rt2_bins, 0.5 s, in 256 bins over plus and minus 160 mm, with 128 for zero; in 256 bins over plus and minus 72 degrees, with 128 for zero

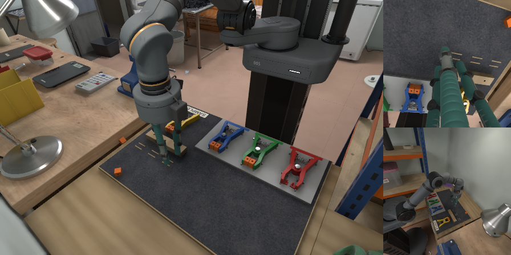R 616 -58 89, 0 0 -100, 82 -57 0, 32. Base. Camera 902 260 529, -59 -48 -65, -59 81 -7

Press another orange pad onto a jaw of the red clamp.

0 183 48 121 129 128 77 191 128 128 128
